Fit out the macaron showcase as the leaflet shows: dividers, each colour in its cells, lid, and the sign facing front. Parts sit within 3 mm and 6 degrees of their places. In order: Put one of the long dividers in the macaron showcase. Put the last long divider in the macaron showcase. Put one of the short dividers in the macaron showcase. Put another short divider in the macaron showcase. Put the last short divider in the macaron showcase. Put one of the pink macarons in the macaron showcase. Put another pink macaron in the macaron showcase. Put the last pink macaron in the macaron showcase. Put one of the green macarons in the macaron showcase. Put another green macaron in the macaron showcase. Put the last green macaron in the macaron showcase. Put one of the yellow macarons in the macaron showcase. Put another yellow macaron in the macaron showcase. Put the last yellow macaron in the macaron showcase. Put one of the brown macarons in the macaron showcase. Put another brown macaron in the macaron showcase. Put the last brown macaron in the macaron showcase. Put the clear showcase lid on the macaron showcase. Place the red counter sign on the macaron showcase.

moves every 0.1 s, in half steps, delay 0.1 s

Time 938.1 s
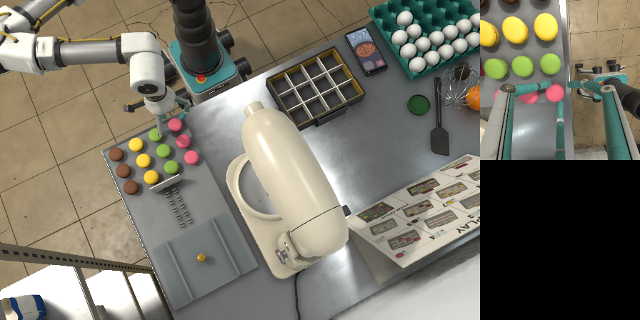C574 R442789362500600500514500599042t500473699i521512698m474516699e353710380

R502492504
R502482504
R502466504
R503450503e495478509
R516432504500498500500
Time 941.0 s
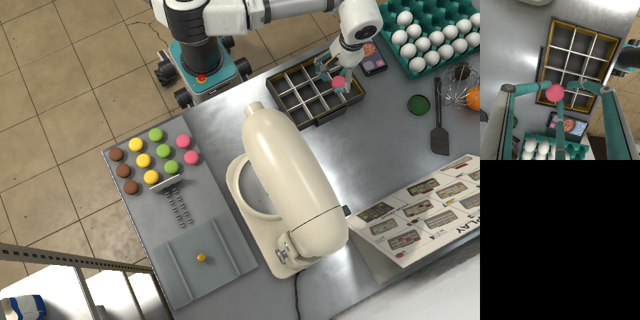C574 R562770384499600500480499598041t500473699i520512698m474516700e471697391

R536526509499498499500e539528531
R519528504
R507526504
R500520503499500499500
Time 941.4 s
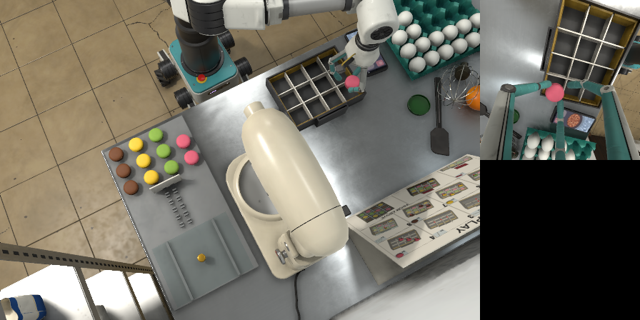C574 R571773385499600500479499598041t500472699i520512698m475516699e479702398

R499514501
R499506501
R497502503
hold
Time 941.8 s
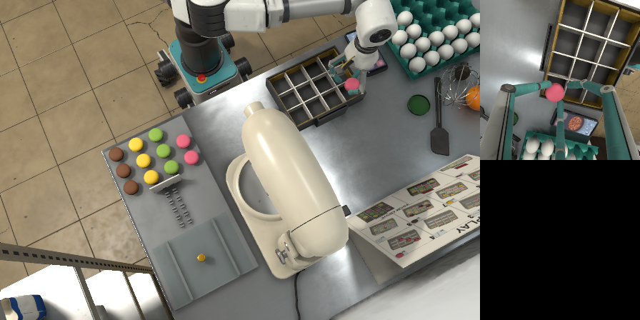C574 R571777385500600500479500598041t500472699i520512698m475516699e479704397

hold
hold
hold
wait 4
R497506500
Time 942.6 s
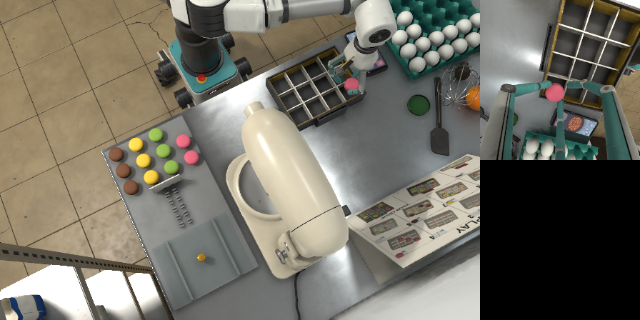C574 R571777385500600500479500598041t500472699i520512698m475516699e479704397

R497514500
R497522500
R499524501
R497522503
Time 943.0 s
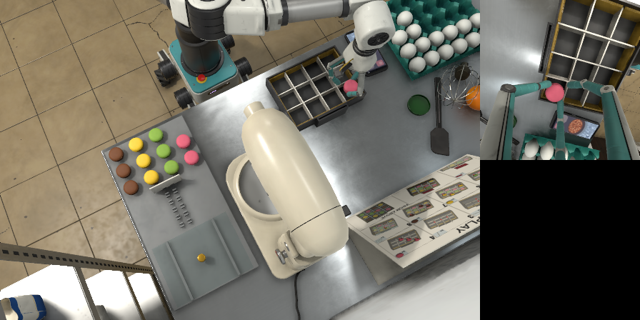C574 R571780385500600500479500598041t500472699i520512698m475516699e479705396

R499516504
hold
R500502503
hold
